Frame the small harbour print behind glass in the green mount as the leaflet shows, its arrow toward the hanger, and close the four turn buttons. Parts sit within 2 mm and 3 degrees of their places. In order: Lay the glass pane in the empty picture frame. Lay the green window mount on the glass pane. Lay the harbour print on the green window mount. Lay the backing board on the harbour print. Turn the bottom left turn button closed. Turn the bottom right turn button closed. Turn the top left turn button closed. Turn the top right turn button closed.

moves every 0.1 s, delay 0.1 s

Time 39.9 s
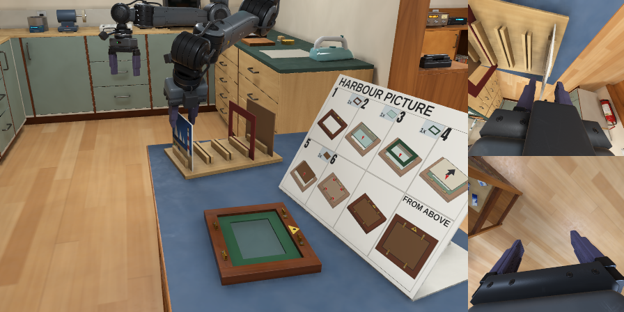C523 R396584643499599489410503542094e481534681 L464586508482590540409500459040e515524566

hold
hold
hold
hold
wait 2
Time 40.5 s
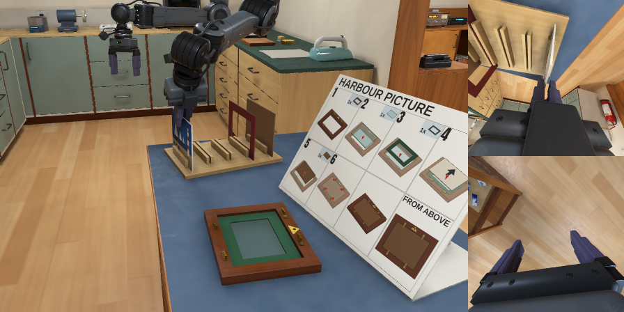C523 R396584643499599489410504542094e481534681 L464586508482590540409500459004e515524566

hold
hold
L500490500
L501481498
L503478493
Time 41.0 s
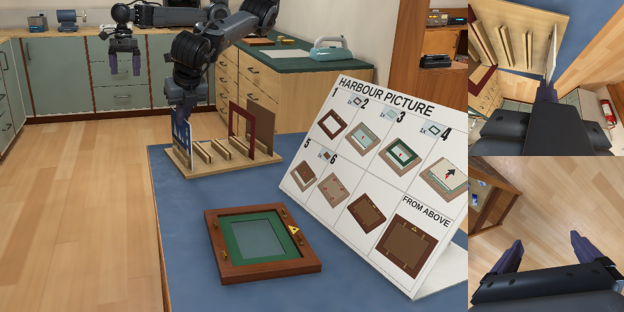C523 R396584643499599489410504542094e481534681 L464584508482590540409500459002e515524567

L506478487501498500500
L509482476502488498500
L513488467502477496500
L515492462503469495500
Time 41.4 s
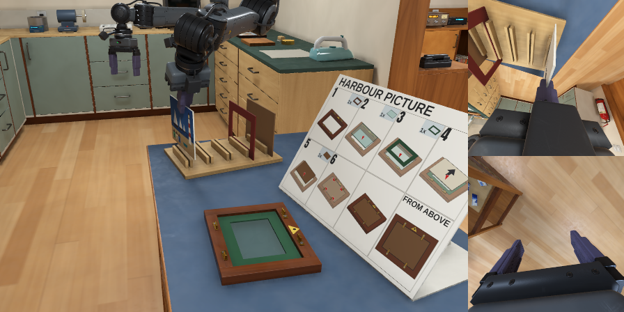C523 R396584643499599489410503542094e481534681 L467575502480590540412502452002e514523563

L516494461504466496500
L517496461505465496500
L518498461505465496500
L519501462505465497500
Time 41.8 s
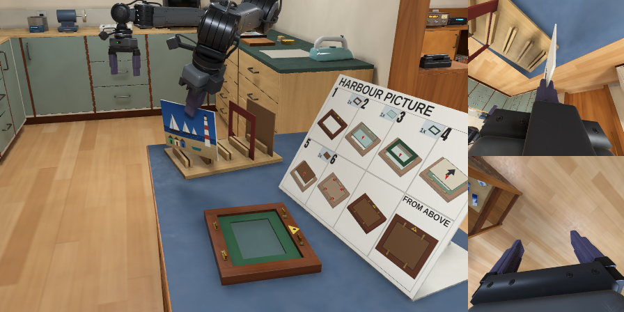C523 R396584643499599489410504542094e481534681 L474572485468589532447511416002e515521554

L520502462505465498500
L521504462506465499500
L522505462506465500500
L522506462506465500500e501489482
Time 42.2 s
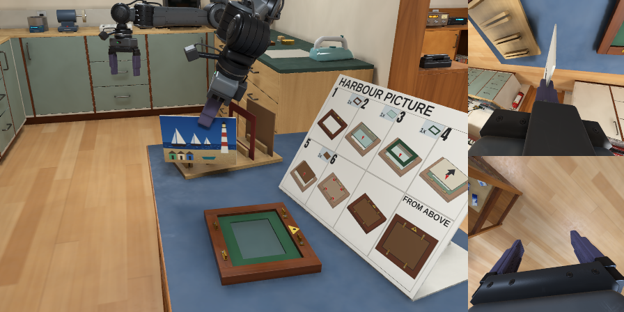C523 R396584643499599489410504542094e481534681 L483573468456588519498521402002e516516545

L522506462506465501500
L523506462505465502500
L523506462505465503500
L523507462504465504500
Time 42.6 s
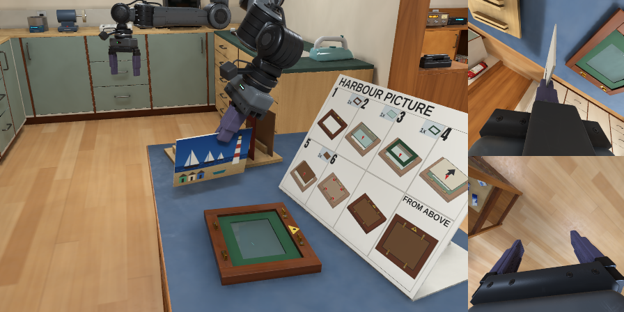C523 R396584643499599489410504542094e481534681 L493576451448585501548531418002e516510536

L524506461504465504500
L525506462504465504500
L525506462502466505500
L523506466501469505500
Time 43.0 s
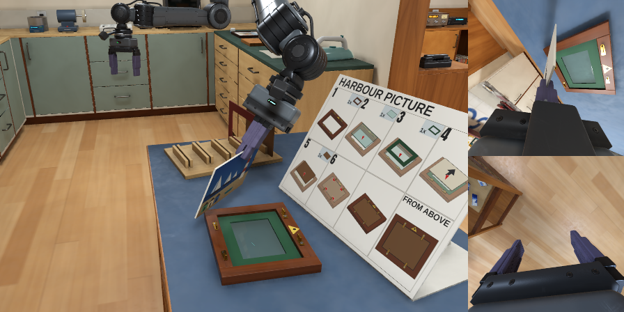C523 R396584642499599489410504542094e481534681 L503579434448582479581540457002e518501526

L520504470501473504500
L514502479500481503500
L508501487500489502500
L504502495500495500500
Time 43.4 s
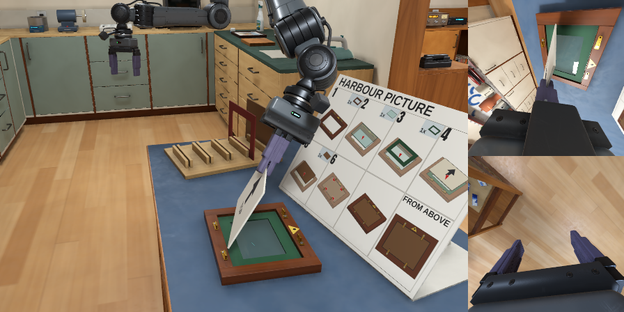C523 R396584643499599489410504542094e481534681 L511581422454580461588546490002e522496519

L502500498
hold
hold
L500508500
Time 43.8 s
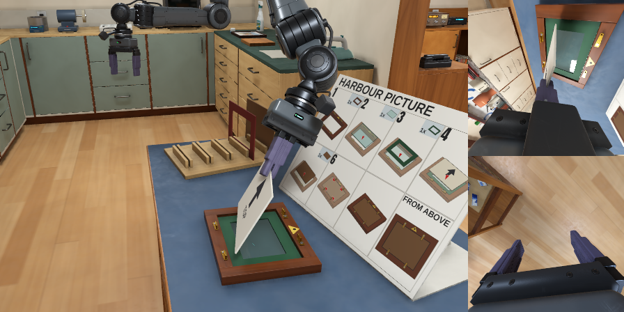C523 R396584643499599489410504542094e481534681 L513582419456580458588547496002e522496519

L499516501
L500516501
L500512500500499500500
L498506500500496500500
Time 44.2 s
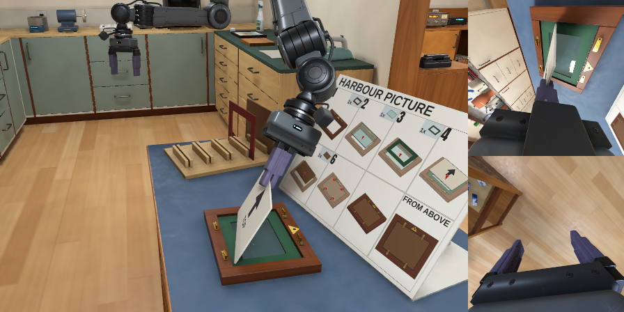C523 R396584643499599489410504542094e481534681 L512587420456580458588547496002e527497518

L494503503500493500500
L489502504500490500500
L487501503500488500500
L489500503500488500500
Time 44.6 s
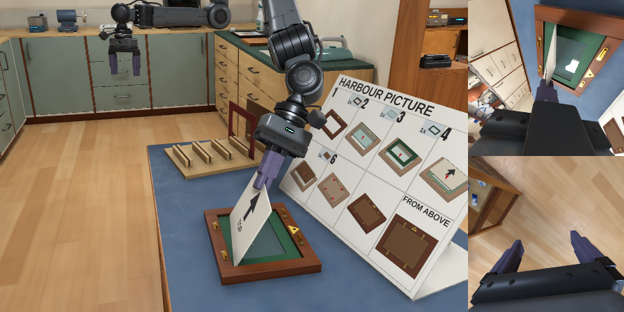C523 R396584643499599489410503543094e481534681 L509589421461579453588547507002e522497520

L491499503500490500538
L495500501500494500500
hold
hold
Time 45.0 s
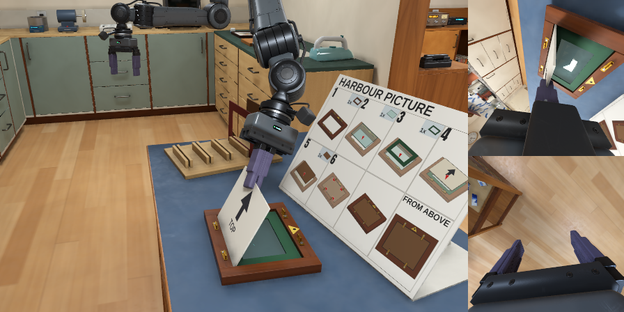C523 R396584643499599489410503542094e481534681 L506589421467579449587547518002e514496523

hold
hold
hold
hold
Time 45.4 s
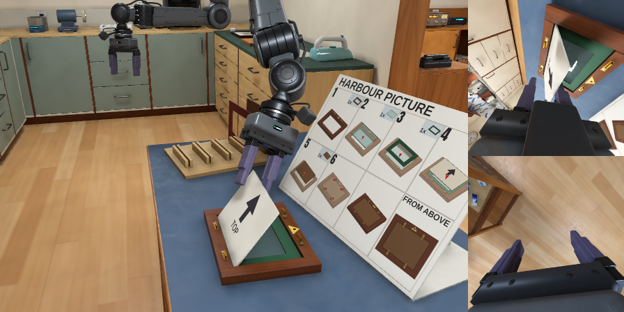C523 R396584643499599489410503542094e481534681 L506589421467579449587547518040e514496523

hold
L505505502
L511511503
L516517503
L517520503
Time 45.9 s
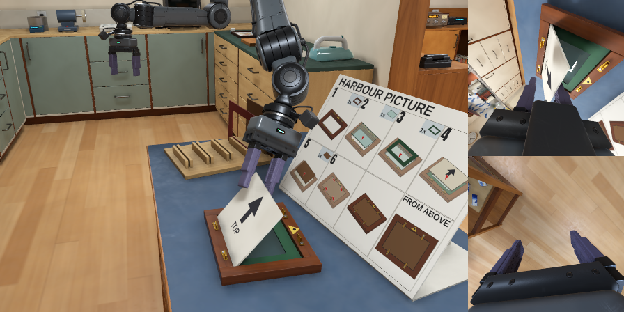C523 R396584643499599489410503542094e481534681 L508591422467579449587547518040e516497523

L515523503
L512524503
L509522502
L506518501
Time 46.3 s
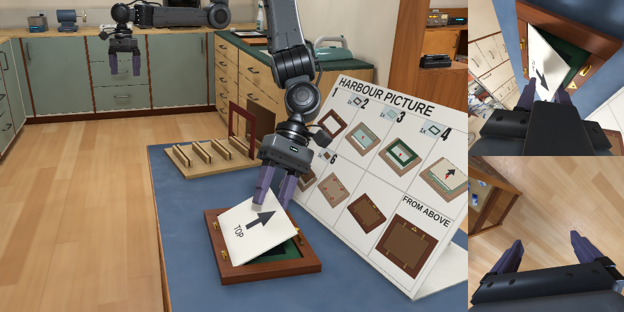C523 R396584643499599489410504542094e481534681 L515601423468580449587547518040e527502522

L505510501
L506503502
L505500502
L506500501
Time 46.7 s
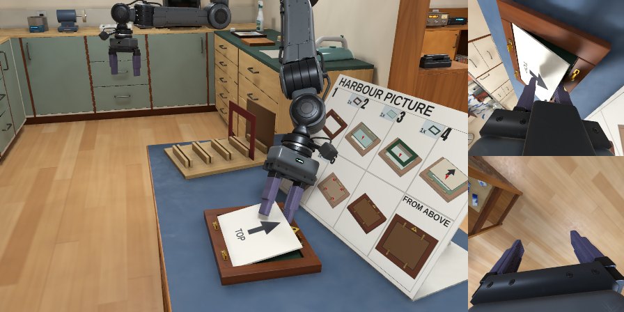C523 R397584642499599489410504542094e481534681 L518606424468579449587547518040e536504520

L508500501
L508500501
L503500501
hold
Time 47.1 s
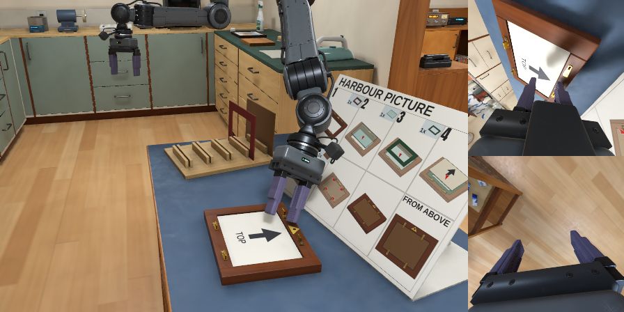C523 R396584642499599489410504542094e481534681 L521606424467579449587547518040e534504521

hold
L500490503501503500500
L499480507502507499500
L495477518505516498500e472499510
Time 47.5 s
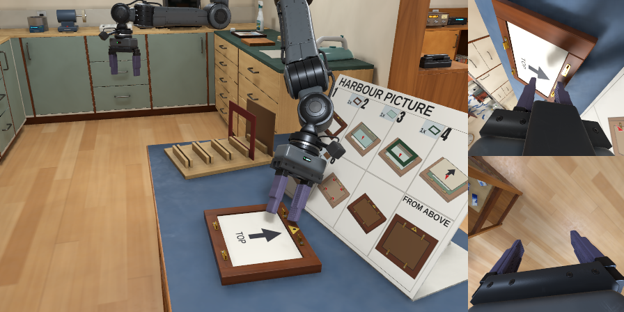C523 R397584643499599489410504542094e481534681 L522605425467580450587547516040e531504522

L495478531508526497500
L496481542509532496500
L495482547508535495500
L494484550506536493500
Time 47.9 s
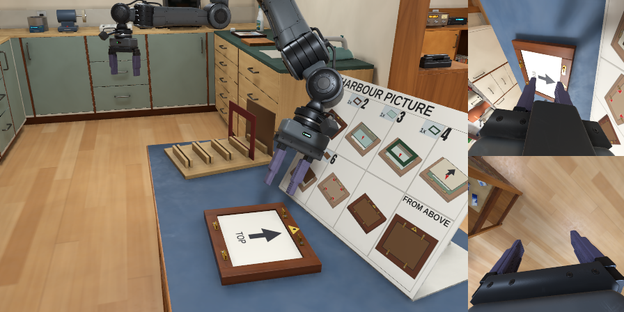C523 R396584642499599489410504542094e481534681 L520595437457585471590542489040e522505527

L495486551503536492500
L496487551501537491500e514536542
L497487550499536489500
L498488550496536488500
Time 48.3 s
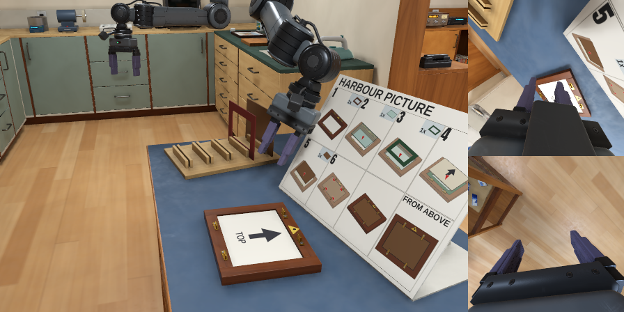C523 R396584642499599489410503542094e481534681 L518588459461592499577532444040e524518543

L498487548494535488500
L499487547493534487500
L499487546492534486500
L499488546491533486500
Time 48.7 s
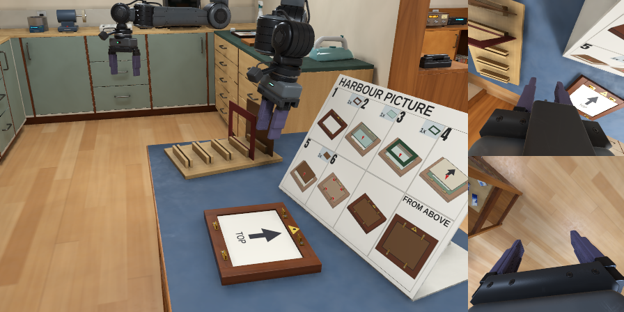C523 R396584643499599489410504542094e481534681 L517581480482598505542512410040e540531562

L499489545490533486500
L499490545489533485500
L498491545490532485500
L497493546491533486500
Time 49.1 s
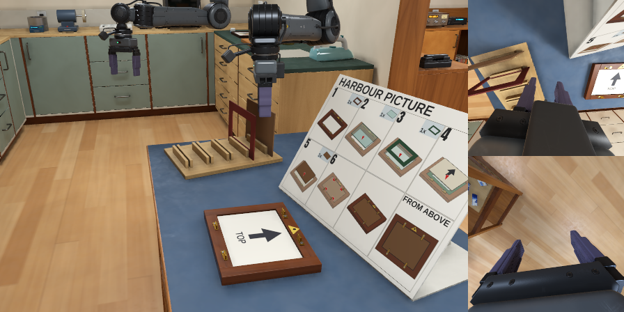C523 R396584643499599489410504542094e481534680 L517576500504600492494492401040e567533573

L497495546493534486500
L497498547495534486500
L496499547497534487500
L496501546499534488500
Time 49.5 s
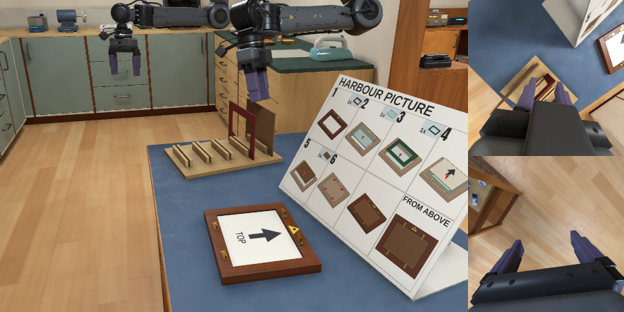C523 R396584643499599489410504542094e481534681 L515573520518595474444488418040e590522561

L496503542500532490500
L497503533501524493500
L499502522501516495500
L499501512501509497500
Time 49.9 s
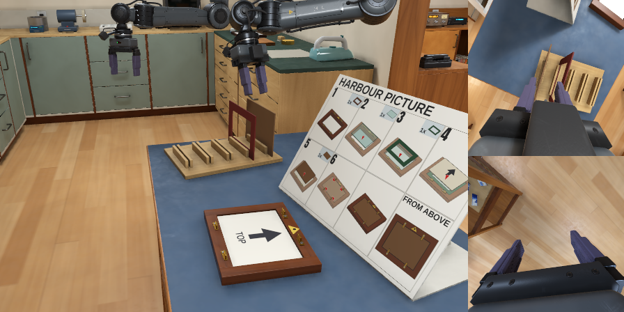C523 R396584643499599489410503542094e481534681 L514574537518592464412498452040e593514547

hold
hold
hold
L501507499
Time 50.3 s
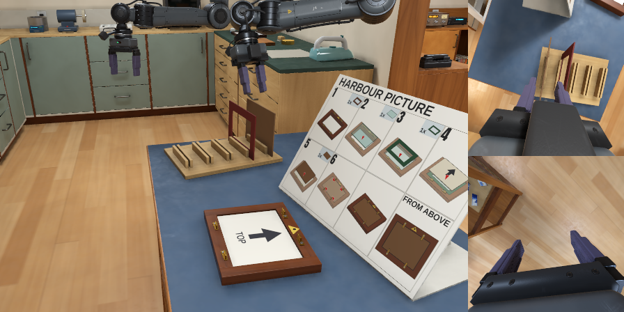C523 R396584643499599489410503542094e481534681 L514574540517591463409500459040e592514546

L502514497
L503520495
L502523494
L501518496
